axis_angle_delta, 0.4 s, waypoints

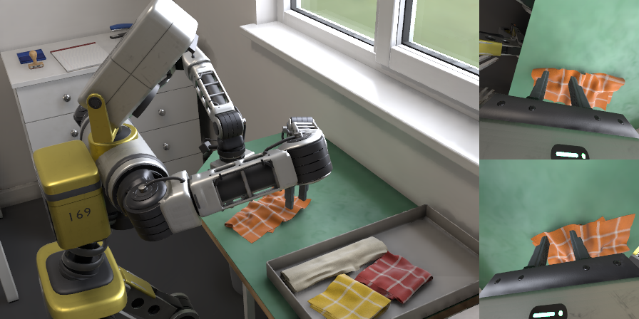R 462 -41 48, -2 7 -100, -95 -32 0, 41. L 330 32 53, 2 -7 -100, 96 28 0, 39. Base. Camera -151 -1078 875, 35 79 -50, 90 -43 -5

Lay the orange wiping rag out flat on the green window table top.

right position: 2.7 0.5 0.1; rotation: -0.53 -0.19 0.82 2.7
left position: -1.9 -1.4 0.2; rotation: 0.62 0.45 0.64 1.3; gripper: 3.6
